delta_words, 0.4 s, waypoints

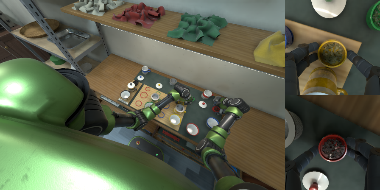R 624 753 312, 17 99 0, 1 0 -100, 49, tips 0 -34 146, 12 33 147, -12 32 147. L 333 740 365, 5 98 17, 95 0 -30, 53, tips 0 36 145, 12 -34 147, -12 -34 146. Base. Camera 1630, 0 86 51, 100 0 0

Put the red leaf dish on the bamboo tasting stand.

R left 13 up 24 away 4 tipaway 0 close 17t500515496i500490498m500490498 L left 2 up 23 away 3 open 23t500511500i500488500m500488500 B500500500
